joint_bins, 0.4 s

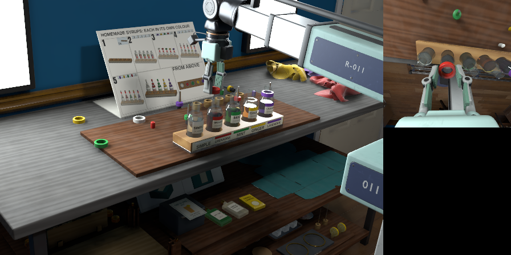R joints 93 95 96 98 0 -95 -12, 16 -651 178, 0 0 -100, -99 -15 0, 37. Torso joints 655. Base. Camera 900 277 588, -60 -69 -39, -77 64 5

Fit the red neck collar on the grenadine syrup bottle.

129 123 124 124 128 133 127 0 128 128 128 128
